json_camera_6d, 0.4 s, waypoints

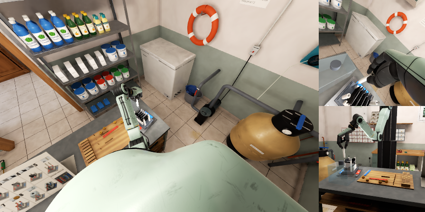R -191 -56 878, 0 58 82, 46 -73 51, 5, tips 19 45 149, 31 69 150, 8 69 150, -13 52 68. Base. Camera 940, 0 -58 -82
{"arm": {"position": [-0.191, -0.056, 0.878], "rotation": [-0.890, -0.374, 0.261, 0.456, -0.727, 0.514], "gripper": 0.005, "thumb": [0.019, 0.045, 0.149], "index": [0.031, 0.069, 0.150], "middle": [0.008, 0.069, 0.150], "ring": [-0.013, 0.052, 0.068]}, "base": [0.000, 0.000, 0.000]}

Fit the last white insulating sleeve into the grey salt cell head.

{"arm": {"position": [-0.195, -0.017, 0.926], "rotation": [-0.890, -0.374, 0.261, 0.456, -0.727, 0.513], "gripper": 0.000, "thumb": [0.019, 0.054, 0.146], "index": [0.030, 0.065, 0.148], "middle": [0.008, 0.063, 0.149], "ring": [-0.013, 0.052, 0.068]}, "base": [0.000, 0.000, 0.000]}
